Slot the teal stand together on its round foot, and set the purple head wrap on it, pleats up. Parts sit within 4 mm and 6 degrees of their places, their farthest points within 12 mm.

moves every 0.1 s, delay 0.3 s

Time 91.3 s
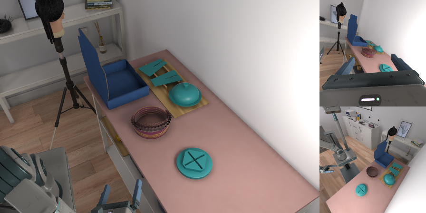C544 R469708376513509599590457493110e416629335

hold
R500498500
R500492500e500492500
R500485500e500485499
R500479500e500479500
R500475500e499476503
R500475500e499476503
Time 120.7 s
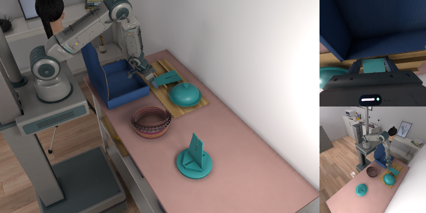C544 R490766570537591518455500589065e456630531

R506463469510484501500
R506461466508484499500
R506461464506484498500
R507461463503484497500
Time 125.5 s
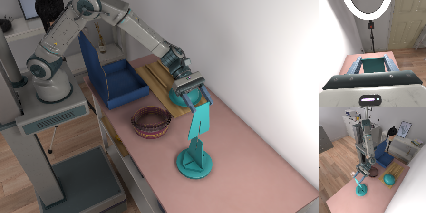C544 R539682436548541422415501448065e440604486

R500512500
R500519500
R499528500
R500535500
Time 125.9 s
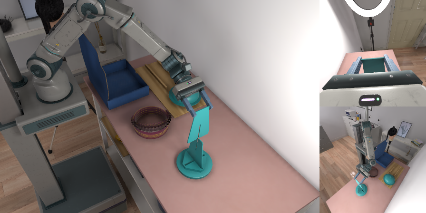C544 R539688436548542423415500448065e443607486

R500537500
R499532500
R499527500e511515495
R500526500
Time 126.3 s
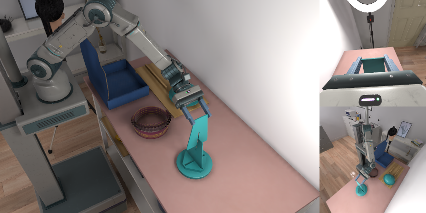C544 R539700436548542423415500448065e449612486

R500528499
R500530500
R500530501
R500526500
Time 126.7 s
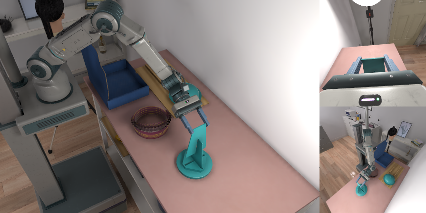C544 R539712436548542423415500448065e454619485

R500521500
R500516500
R500514500
R500513500
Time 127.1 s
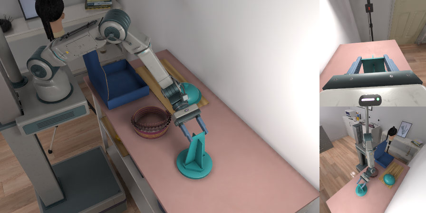C544 R539724436548542423415500448065e460627485

R501511500
R501512500
R501511500
R500507501
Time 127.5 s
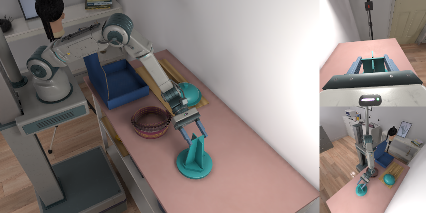C544 R539728436548541422415500448065e462631485

R500502501e498497495
R500501501
hold
hold
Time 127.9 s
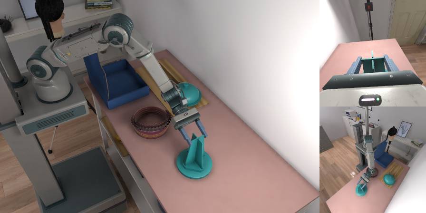C544 R539728436548540422415500448065e463632485

R500501501501499501524
hold
hold
hold
hold
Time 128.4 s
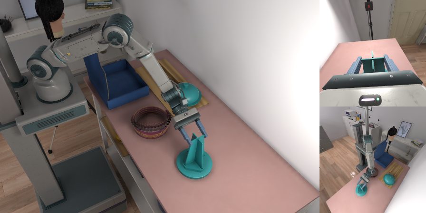C544 R539728436548541422415500448065e462631484

hold
R499498500
R497492505
R496487513501499501500
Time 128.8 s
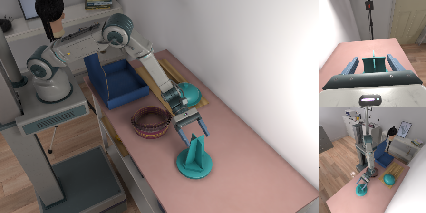C544 R539729436548541423415500447089e462631484

R496490530502496502500
R497497546503493503500
R498502555504492504500
R498503557504492504500e496492517
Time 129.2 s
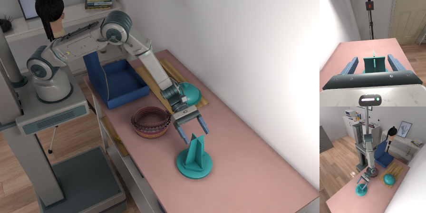C544 R538726439548542423415500447089e460628485

R498504558503491504500e496494516
R499504558503490504500
R499505558504490505500
R498505558504489505461
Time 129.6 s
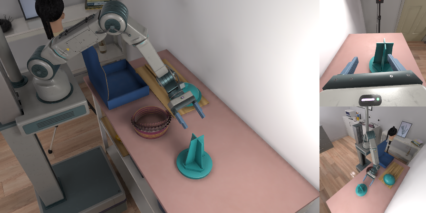C544 R536726461554549432422499437089e458623493

R498505558504488505500
R498506559505487506500e497497512
R497507558505486506500e498498510
R497507558505485506500e498498511
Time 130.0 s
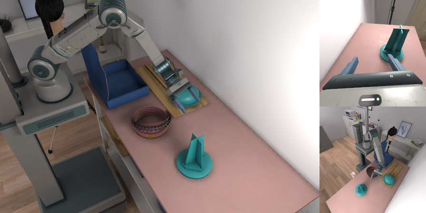C544 R536728486561556443433497426088e457621501

R497507559505484507500e499500511
R497507558504484507500e500501510
R497507555504484507500
R497507550504486506500
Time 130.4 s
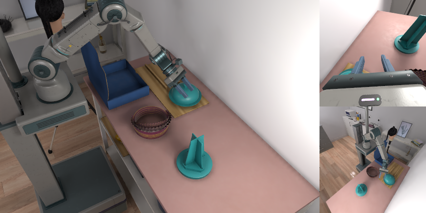C544 R534730512565565461451498413050e455619507

R497507542503488505500
R498507533502490504500
R500509519501494503500
R501511507501497502500
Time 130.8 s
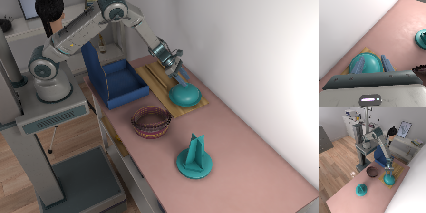C544 R533733536565574480472499404050e456620511

R502507501
R501503499
hold
hold
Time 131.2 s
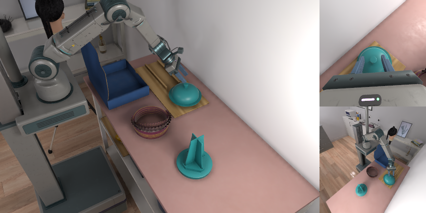C544 R533737546563577488482500402050e457623514

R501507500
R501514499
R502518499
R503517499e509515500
